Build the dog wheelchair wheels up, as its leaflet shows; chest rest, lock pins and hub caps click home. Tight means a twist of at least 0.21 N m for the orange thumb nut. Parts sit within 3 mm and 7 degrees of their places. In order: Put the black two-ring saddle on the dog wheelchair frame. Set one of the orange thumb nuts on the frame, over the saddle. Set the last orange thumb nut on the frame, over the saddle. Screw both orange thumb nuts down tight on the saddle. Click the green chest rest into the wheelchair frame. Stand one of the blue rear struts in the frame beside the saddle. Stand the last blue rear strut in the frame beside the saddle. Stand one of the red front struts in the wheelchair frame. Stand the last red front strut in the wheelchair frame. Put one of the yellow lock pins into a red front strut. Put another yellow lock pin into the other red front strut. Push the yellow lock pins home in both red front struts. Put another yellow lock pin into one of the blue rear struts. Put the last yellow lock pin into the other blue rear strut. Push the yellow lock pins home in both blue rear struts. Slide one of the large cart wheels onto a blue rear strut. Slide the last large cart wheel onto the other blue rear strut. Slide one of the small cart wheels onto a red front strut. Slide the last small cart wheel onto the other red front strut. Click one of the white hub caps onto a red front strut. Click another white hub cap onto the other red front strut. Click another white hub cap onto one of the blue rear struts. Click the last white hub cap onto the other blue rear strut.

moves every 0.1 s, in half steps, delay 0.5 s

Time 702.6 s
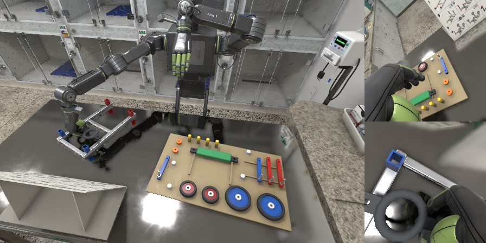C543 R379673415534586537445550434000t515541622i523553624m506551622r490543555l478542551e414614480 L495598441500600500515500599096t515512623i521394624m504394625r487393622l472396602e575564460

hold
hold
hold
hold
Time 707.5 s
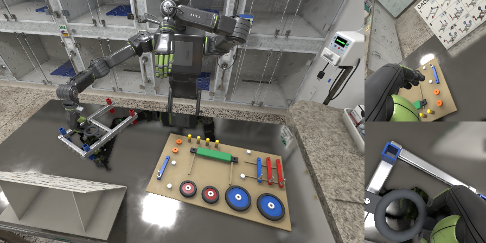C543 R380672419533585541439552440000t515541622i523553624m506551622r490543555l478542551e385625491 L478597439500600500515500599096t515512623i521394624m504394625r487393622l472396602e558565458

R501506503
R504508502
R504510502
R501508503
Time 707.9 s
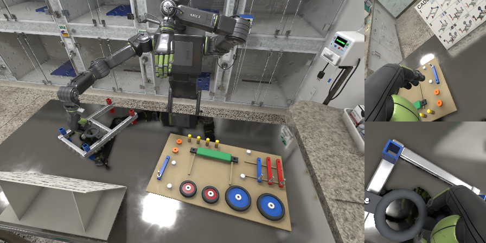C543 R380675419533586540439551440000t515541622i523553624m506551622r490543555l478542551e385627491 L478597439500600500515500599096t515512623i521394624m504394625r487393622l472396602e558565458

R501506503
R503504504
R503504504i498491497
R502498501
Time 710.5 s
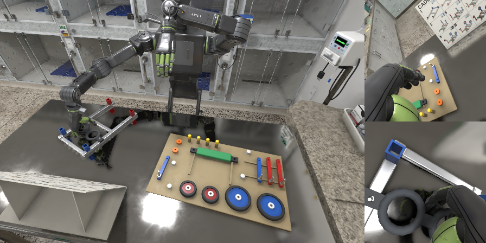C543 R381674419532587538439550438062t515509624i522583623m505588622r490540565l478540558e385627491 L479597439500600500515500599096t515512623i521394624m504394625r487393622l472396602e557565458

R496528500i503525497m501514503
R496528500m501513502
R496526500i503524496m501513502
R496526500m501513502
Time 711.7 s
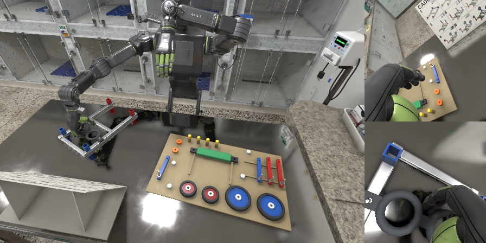C543 R380673418532587538439550439063t515509624i524587625m507587627r490540566l479539559e385626490 L479597439500600500515500599096t515512623i521394624m504394625r487393622l472396602e557565458

R496514498m500507500
R496510500i502517497m500506499
R496508500i501516497m500505499
R496504498i501514497m500502499
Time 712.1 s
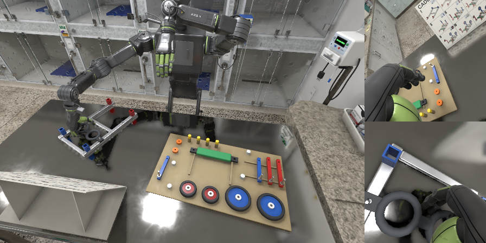C543 R379673418532587539439550439065t515509624i524588626m507589627r490540566l479539559e386626490 L479597439500600500515500599096t515512623i521394624m504394625r487393622l472396602e557565458

R495496497i501513498m500500499
R495490497i500510498m500497499
R495482493i500505499m500494500
R494472490i499500500m500494501
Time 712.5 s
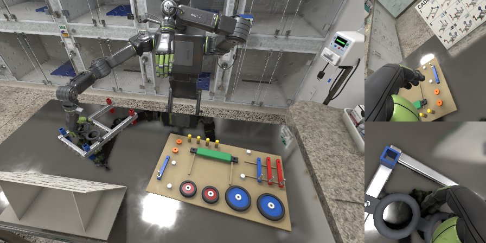C543 R379673417532586539439550439067t515509624i525590626m506592626r490540566l479539559e386625489 L478597439500600500515500599096t515512623i521394624m504394625r487393622l472396602e557565458

R494466490i499489501m500496500
R494466490i499487502m500498500
R496476494i499489501
R500488500
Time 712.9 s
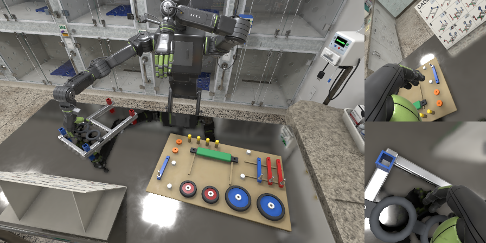C543 R377671415533586540439551440071t515509624i525600624m506589625r490540566l479539559e388623487 L478598438500600500515500599096t515512623i521394624m504394625r487393622l472396602e557565458

Ri500498500
hold
hold
hold
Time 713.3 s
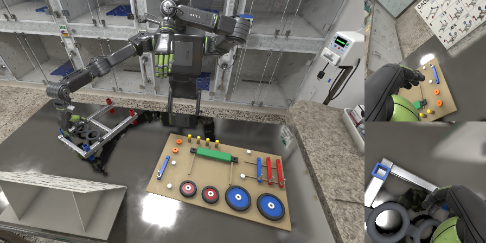C543 R375665413533586540439552440062t515509624i524586626m506585625r490540566l479539559e391619483 L478597439500600500515500599096t515512623i521394624m504394625r487393622l472396602e558565458

Li501500500r500511501l500502501
Li502500500m501500500r500542494l502524507
Li502500500m502500500r502563467l506554496
Lr503549448l507560468
Ll504536455
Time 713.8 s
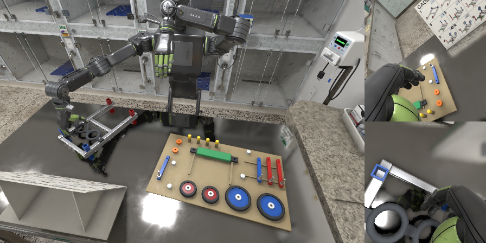C543 R375665413533586540439552440061t515509624i524585625m506585625r490540566l479539559e391618483 L478597439500600500515500599096t515512623i521394624m504394625r487393622l472396602e558565458

Ll501509466
Lr500500496l500499488
Lt500499500i500501500m500501500r500499495l501499494
R504494505 L507506495t500488501i500515501m500512500
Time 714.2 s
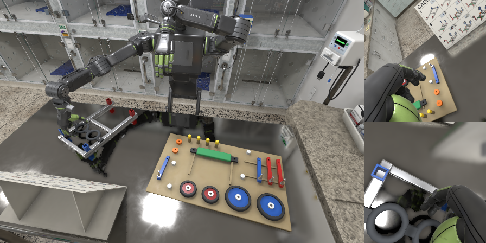C543 R375665413533586540439551440061t515509624i524585625m506585625r490540566l479539559e391618483 L478597439500600500515500599096t515512623i523395624m506394625r489458589l477452596e558565458

R504490509 L514518482
R504486518 L523540464t500486501i501512500m500512500
R506482528 L531564448t500489500m500511500
R506480532 L536584438t500494500i500505500m500505500
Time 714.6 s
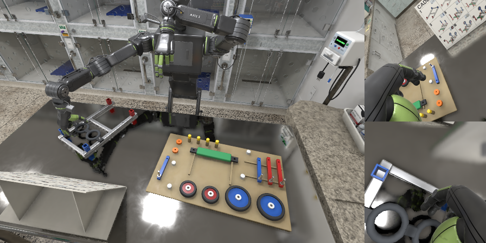C543 R375665413533586540439551440061t515509624i524585625m506585625r490540566l479539559e391618483 L478597439500600500515500599096t515512623i523395624m506394625r490461570l478462563e558565458

R507480535 L537594436t500496500m500505500
R508480538 L536600438t500495500i500503500m500502500e535558484
R507480539 L537602440t500487499i500506500m500506499r500499498l500500498e533556488
R507480539 L535604444t500496500i500503500m500503500r500499500l500499500e526560489
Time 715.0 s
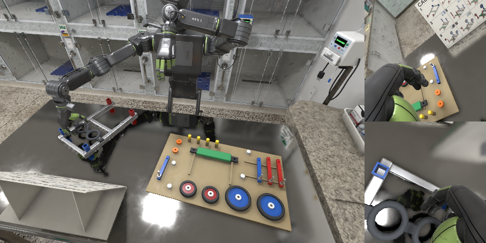C543 R375663415533586540439551440061t515509624i524585625m506585625r490540566l479539559e387620487 L481604433500600500515500599073t515497625i524411625m506408625r490460566l479461559e562571455

R507482535 L532606447499498502500t500504500i500499500m501500500r500500501l500500501e519562489
R506486528 L530606450e513562491
R506490519 L526602457e514560494
R504494513 L520586470m500499500e505546496
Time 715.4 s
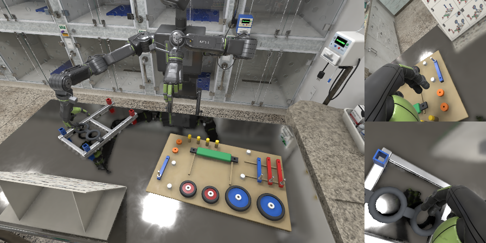C543 R376659423532586540439551440061t515509624i524585626m506585625r490540566l479539559e381621494 L488626418500600500516500599060t515490624i524415625m506414625r490460566l479461559e571584451

L512560481e499530497
Re501496498 L505532494e499522497
L503508499
hold
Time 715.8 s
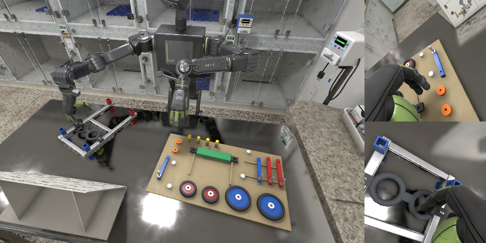C543 R377656429533586540439551440061t515509624i524585626m506585625r490540566l479539559e377622500 L495649406500600501515499599059t515490624i524416625m507416625r490460566l479461560e575597449

hold
hold
hold
hold
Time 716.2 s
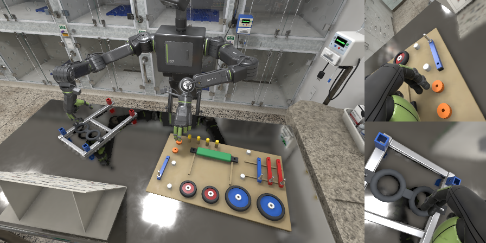C543 R377656430533586540439551440061t515509624i524585626m506585625r490540566l479539559e377621500 L497661402500600500515500599060t515491624i524416625m507415625r490460566l479461560e575602449

L504494505
hold
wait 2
L503510499t500495500i500505500m500505500
L502524496
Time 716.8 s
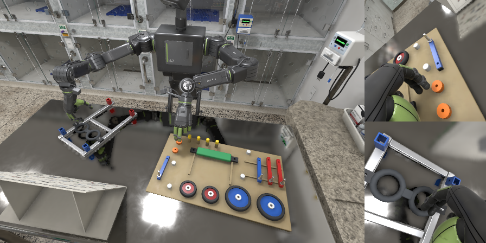C543 R377656430533586540439552440061t515509624i524585626m506585625r490540566l479539559e377621500 L497661403500600500515500599060t515491624i524416625m507415625r490460566l479461560e575602449

L501540494498500499500t500495500i500505500m500505500
L500548491t500496500i500505500m500505500
L501542494t500496500
L501532498t500491499i500505499m500504499r500500499l500500499
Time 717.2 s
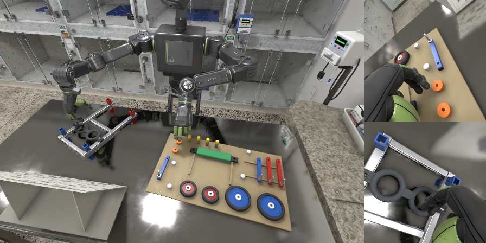C543 R377656430533586540439552440061t515509624i524585626m506585625r490540566l479539559e377621500 L497662403500600500515500599058t515490624i524417625m507416625r490460566l479461560e575602449

L502522501t500498500i500501500m500501500l500500499
L504514502t500492499i499504500m500505499r500500499
Lt500503501i500499501m500499501r500500501l500500501
Li500498500r500500501
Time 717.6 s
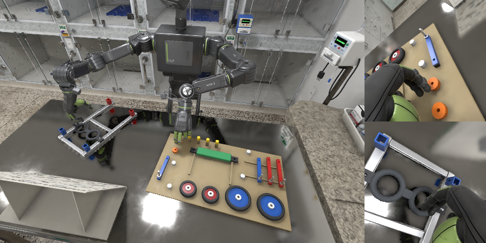C543 R377656430533586540439552440061t515509624i524585626m506585625r490540566l479539559e377621500 L497670401500600500515500599047t515485624i524423625m507423625r490460566l479461560e574608449

hold
hold
hold
hold
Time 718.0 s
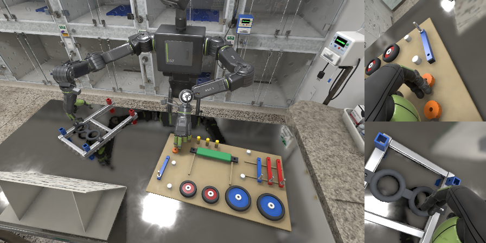C543 R377656430533586540439552440061t515509624i524585626m506585625r490540566l479539559e377621500 L497675401500600499515501599035t515478624i523427625m507427624r490460565l479461559e573610449

L502502501
L502504501
L503506504e496496498
Re502500496 L503506504e495498497
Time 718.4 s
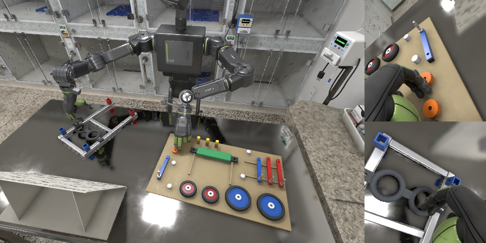C543 R377656430533586540439552440061t515509624i524585626m506585625r490540566l479539559e377621500 L497675400500600499515501599043t515482625i523424625m507424626r490460566l479461560e573610449

L503498504t500500499e500506500
Le497508501
hold
hold
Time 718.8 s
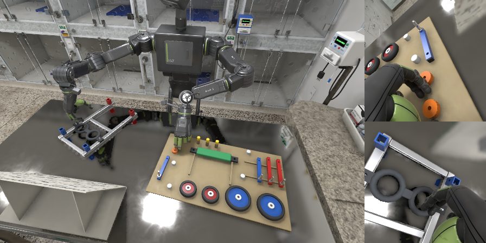C543 R377656430533586540439552440061t515509624i524585626m506585625r490540566l479539559e377622500 L497676400500600499515501599043t515482625i523424625m507424626r490460566l479461560e573610448

hold
hold
L502496505t500496501i500504501m500506500
L500494504500502500500i500504500
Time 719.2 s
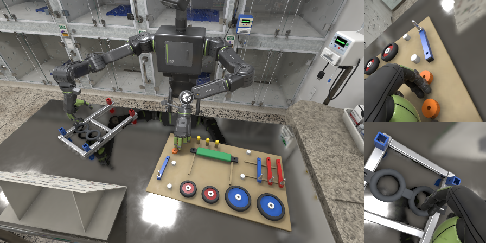C543 R377656430533586540439552440061t515509624i524585626m506585625r490540566l479539559e377620500 L497675401500600500515500599043t515482624i523424625m507424626r490460566l479461560e573610449

L500492504t500496500i500505500m500506500
L500494504t500495500i500506500m500506500
L502496505t500495500m500506500
L503496504t500496500i500506500m500506500
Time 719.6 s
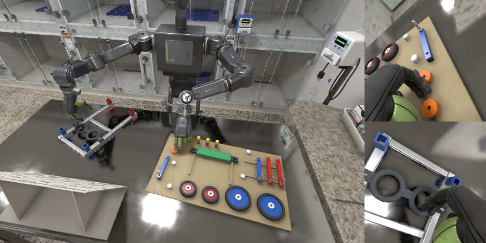C543 R377656430533586540439552440061t515509624i524585626m506585625r490540566l479539559e377621500 L497676401500600499515501599043t515482624i523424625m507424626r490460566l479461560e573611449

Lt500495500i500506500m500506500
Lt500495500i500506500m500506500
Lt500499499i500502499m500502499
Lt500492498i499504499m500503498r500500499l500500499
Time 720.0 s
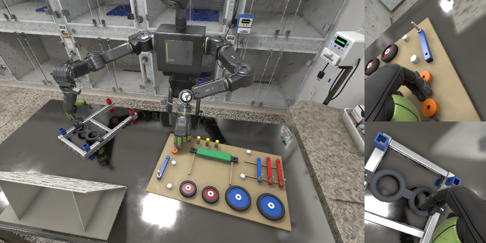C543 R377656430533586540439552440061t515509624i524585626m506585625r490540566l479539559e377621500 L496675401500600499516501599029t515476625i524431626m506433626r490460566l479461560e573610449

Lt501485496i499506498m499506497r500500497l501500497
Lt502481495i499508498m499508497
Li499509497r500500497l501499497
L502490501t502482495i499510497m500508497r500500497l501500497
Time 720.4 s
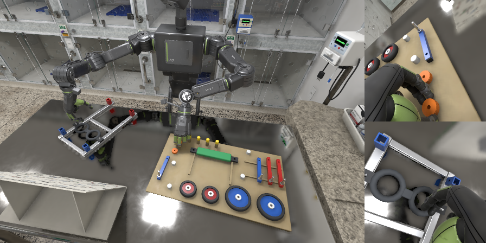C543 R377656430533586540439552440061t515509624i524585626m506585625r490540566l479539559e377621500 L496675401500600499516501599021t515474625i524437626m507438626r490460566l479461560e573610449

L504478500500498500500r500500497l500500498
L517458493500492500500i498510497r500500497l500500498
R505496503 L531442484500486500500
R520492497497494501500 L549434474500480500500r500500497l500499498
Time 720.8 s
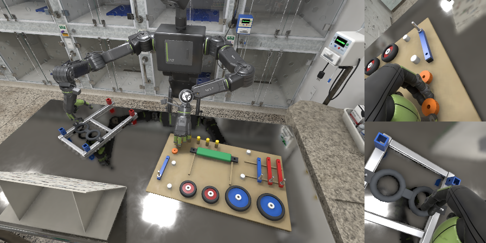C543 R377656430533586540439552440061t515509624i524585626m506585625r490540566l479539559e377621500 L496675401500600499516501599018t515472624i524437626m506439625r490460564l479461557e573610449

R539486489495488502500 L566434462500476500500e521462508
R567482478491480500500 L578438452500474500500
R591480470487472500500 L586446450502472501500r499499499l500499499
R608480463484468501500 L584454449502474501500
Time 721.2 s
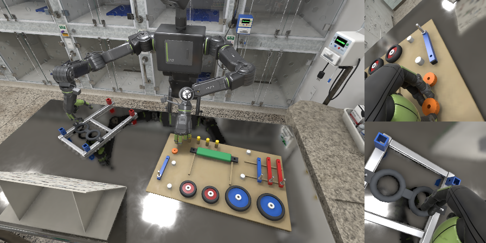C543 R378656430533586540439552440061t515509624i524585626m506585625r490540566l479539559e377621500 L499667399500600499510501599018t515472624i524437626m506439625r491460560l479460554e575606449

R614488461484466501500 L581460451500476500500
R615492460484464501500 L561470464498482499500r500499499l500499499
R616494462485464499500 L540482480498488499500
R615494464485466499500 L518490491
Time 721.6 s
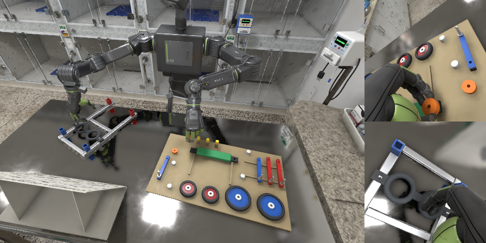C543 R388654426528588539447548430061t515509624i524585626m506585625r490540566l479539559e379622497 L513655391501600500493500600018t515472624i524437626m506439625r491460558l479460552e581600452

R613494463482466500500e546504458 Lr500498499
R613496463482464500500e549498457
R613498463484466501500
R613502463484466501500
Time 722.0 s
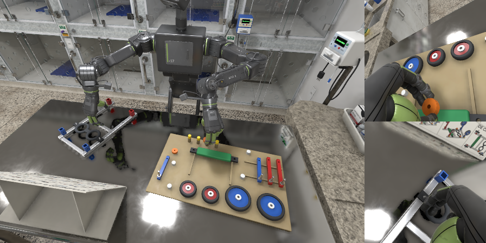C543 R412652417517592534468538413061t515509624i524585626m506585625r490540566l479539559e387625488 L528648381500600500477500597018t515472624i524437626m506439625r490459557l478458551e584598453

R613504463482466500500
R611506462483466498500 L500498504500498500500
R611508462483466498500
R610512464482464500500 L499498502500500500500
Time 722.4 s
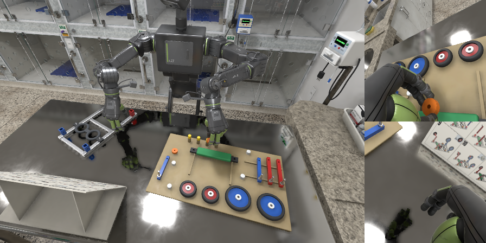C543 R437651408509596526493527404061t515509624i524585626m506585625r490540566l479539559e398625479 L530647380500600500476500597018t515472624i524437626m506439625r490457556l478458551e585598453

R608516465482466500500
R600524468484468501500
R589532471484470501500
R562530480487476498500
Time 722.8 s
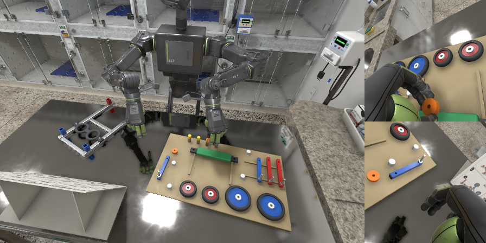C543 R462653399503599516518516403061t515509624i524585626m506585625r490540566l479539559e413626471 L530647380500600500475500597018t515472624i524437626m506439625r490457556l478458551e584598453

R535524489492486498500
R511514497496494500500
R499504502
L498496504
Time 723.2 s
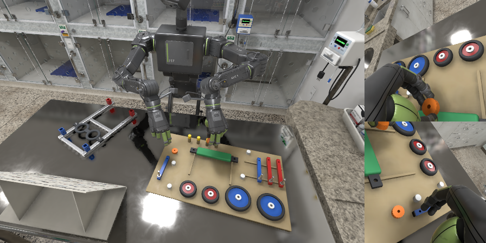C543 R488659389499600504546503411061t515509624i524585626m506585625r490540566l479539559e429627466 L530647380500600500475500597018t515472624i524437626m506439625r490457556l478458551e584598453

hold
hold
R499498502
L496498503t503482494i498511496m500507497
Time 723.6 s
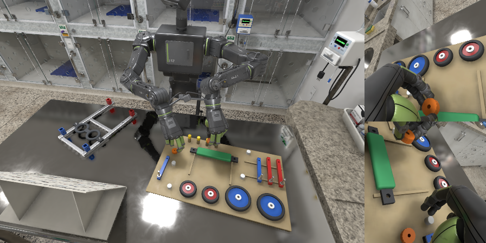C543 R493662387499600500552500415061t515509624i524585626m506585625r490540566l479539559e433629466 L530647380500600500475500597018t515472624i524437626m506439625r490457556l478458551e584598453

hold
hold
hold
R495510504t500505500i500495500m500495500
R494524504e495508504
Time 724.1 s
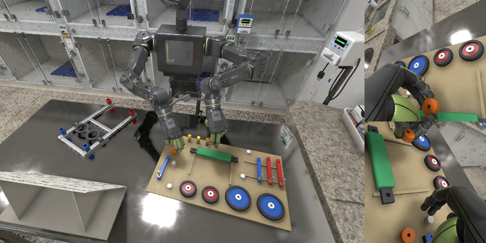C543 R493663387499600500552500414061t515509624i524585626m506585625r490540566l479539559e433629466 L530647380500600500475500597018t515472624i524437626m506439625r490457556l478458551e584598453

R493534505t500505500i500495500m500495500e495512504
R494536504499500497500t500504500i500495500m500495500
R495534504t500504500i500495500m500495500
R496528503t500504500i500495500m500495500
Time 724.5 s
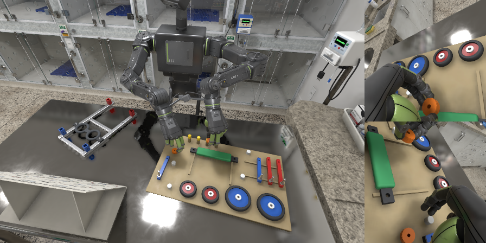C543 R493663387499600500552500414059t515510624i524584626m506584625r490540566l479539559e433629466 L530647380500600500475500597018t516472624i524437625m506439625r490457556l478458551e584598453

R499518502t500504500i500495500m500495500
R501512503i500495500m500495500
R500504504t500503500i500494500m500495500
R498500504t500503500i500494500m500495500
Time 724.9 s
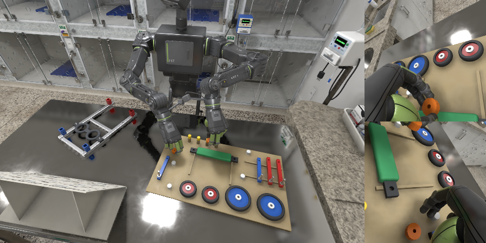C543 R492671388500600500552500414047t515516624i524578626m506578625r490540566l479539559e431633467 L530647380500600500475500597018t516472624i524437625m506439625r490457556l478458551e584598453

Rt500504500i500494500m500495500
Ri500494500m500495500
Rt500504500i500494500m500495500
Rt499504500i500494500m500495500
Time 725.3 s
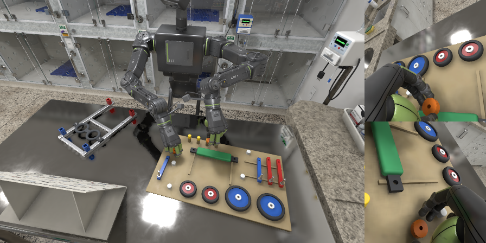C543 R492675388500600500552500414036t515520624i524571626m506571625r490540566l479539559e432635468 L530647380500600500475500597018t516472624i524437625m506439625r490457556l478458551e584598453

Rt499504500m500495500
Rt500499500i500499499m500497500
Rt501507498i499495498m500497498
Rt502514497i499493498m500495497r500500497l501500498
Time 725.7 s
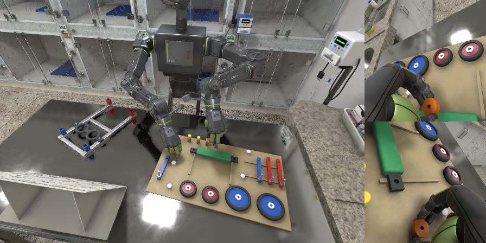C543 R492675388500600500552500414024t516524624i524563626m506564625r490540566l479539559e432635468 L530647380500600500475500597018t516472624i524437625m506439625r490457556l478458551e584598453

Rt502520495i498491497m499493496
Rt502518495r500500497l501500497
R496498503t502518495i498490497m500492497r500500497
R494498504m500492497l501500498
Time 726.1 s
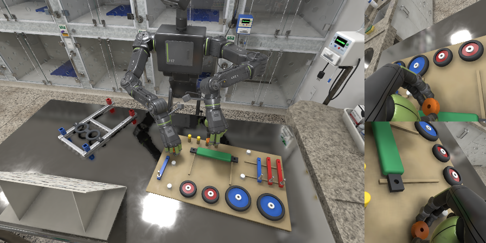C543 R492675388500600500552500414023t515523624i524561626m506561626r490540566l479539559e432635468 L530647380500600500475500597018t516472624i524437625m506439625r490457556l478458551e584598453

Rr500500497l500500498
Lt502483495
Rr500501497l500500498
hold
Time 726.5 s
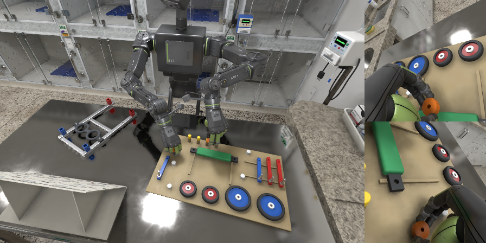C543 R492675388500600500552500414019t515526624i523560625m506561625r490540563l479539556e432635468 L530647380500600500475500597018t516472624i524437625m506439625r490457556l478458551e584598453

R498494504r500501498l500501498 L495498504
R495484504500498500500 L492498507500496500500
R487470507500492500500 L487500512500492500500
R469452516500482500500t501517496r500501499l500501499 L481504515500486500500
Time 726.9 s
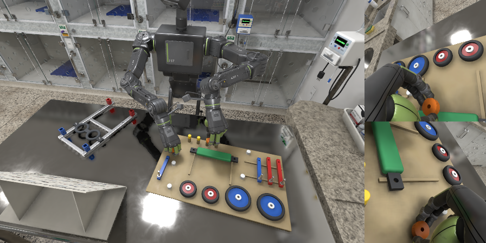C543 R491675388500600500552500414019t515526624i524560626m506561625r490540558l479539553e431635468 L530647380500600500475500597018t516472624i524437625m506439625r490457556l478458551e584598453

R449442526500472500500 L476508517500482500500e471498487
R428440535500464500500 L473510518500482500500e471496490
R424448535500464500500r499502499l500501499 L476508517498484499500
R440466530500470500500 L485508512501488498500
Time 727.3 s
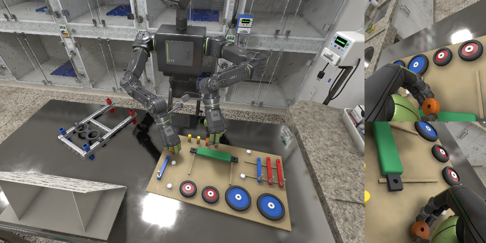C543 R490672388500600500554500416019t515526624i524560626m506561625r490540557l478540552e430634468 L528648381500600500472500596018t516472624i524437625m506439625r490457556l478458551e583598453

R462478521500480500500 L492502507500492500500
hold
R498496504503498499500
L501498503
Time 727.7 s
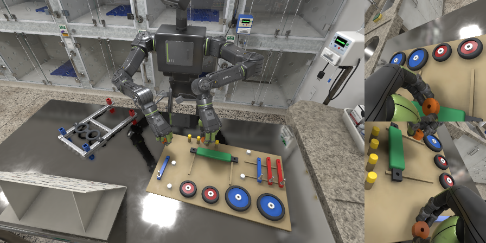C543 R477661394500600500573500431019t515526624i524559626m506561625r490542556l478541551e417631470 L523650384500600500460500592018t516472624i524437625m506439625r490457556l478458551e578598451

hold
B501498497
B504492488
B509482473
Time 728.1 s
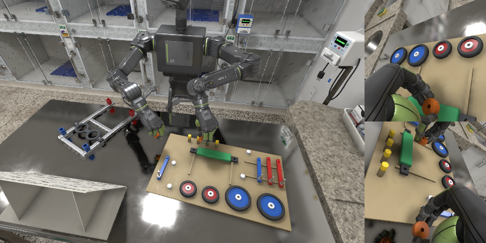C543 R472658397500600500578500438019t515526624i524559626m506561625r490543556l478542550e413630471 L522651385500600500457500590018t516472624i524437625m506439625r490457556l478458551e577598450

B514472457
B518464444
B520458436
B521456433
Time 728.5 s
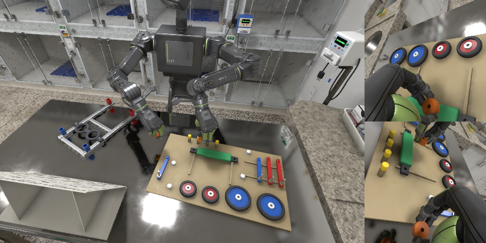C543 R469658397500600500578500437019t515526624i524559626m506561625r490543556l478542550e411630472 L519651384500600500458500591018t516472624i524437625m506439625r490457556l478458551e574598448

B521456433
B519459437
B517465446
B513473458
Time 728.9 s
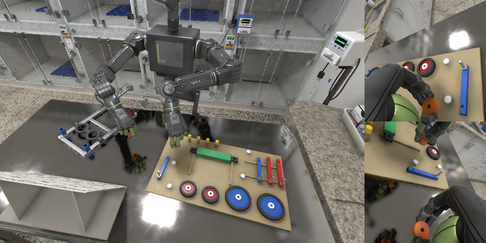C543 R429659398501600501566500425019t515526624i524559626m506561625r490543556l478542550e385630483 L476651378500600500474500596018t516472624i524437625m506439625r490457556l478458551e541598433

B509483473
B504493489
hold
Rt502518495m500493497 Lt501483495i498512496m500506498
